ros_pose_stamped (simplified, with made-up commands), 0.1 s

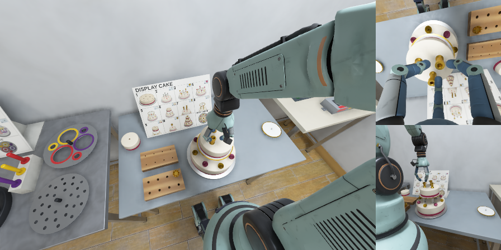R 291 9 259, -1 0 -100, 63 78 0, 38, tips 0 -27 146, 24 13 147, -23 14 146. Base. Camera 44 191 746, 55 -15 -82, -27 -96 0
pose: {position: {x: 0.2915, y: 0.0088, z: 0.2591}, orientation: {x: -0.334, y: -0.942, z: 0.001, w: 0.003}}
gripper: {position: 0.0381}
thumb: {thumb_x: 0.0000, thumb_y: -0.0270, thumb_z: 0.1464}
index: {index_x: 0.0236, index_y: 0.0132, index_z: 0.1468}
middle: {middle_x: -0.0233, middle_y: 0.0137, middle_z: 0.1463}
base: {forward: 0.0000, left: 0.0000, turn_left: 0.000}

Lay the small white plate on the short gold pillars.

pose: {position: {x: 0.2864, y: -0.0168, z: 0.2781}, orientation: {x: -0.335, y: -0.942, z: 0.001, w: 0.003}}
gripper: {position: 0.0378}
thumb: {thumb_x: 0.0000, thumb_y: -0.0276, thumb_z: 0.1464}
index: {index_x: 0.0236, index_y: 0.0130, index_z: 0.1469}
middle: {middle_x: -0.0234, middle_y: 0.0139, middle_z: 0.1462}
base: {forward: -0.0001, left: 0.0001, turn_left: 0.000}
